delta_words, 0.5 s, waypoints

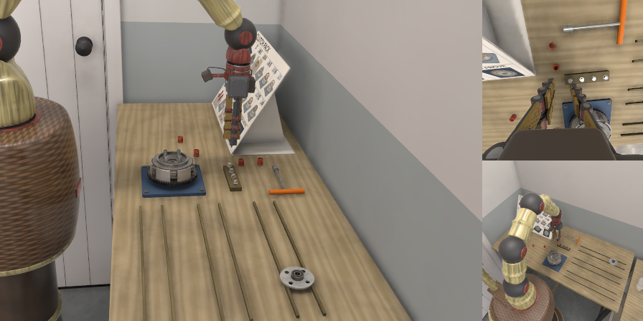R 14 623 1430, -2 100 -1, 12 -1 -99, 30. Base. Camera 1544, 3 44 90, 100 -6 0

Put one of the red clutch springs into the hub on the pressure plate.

R right 27 down 48 away 18 cw 4 tipright 1 B500500500
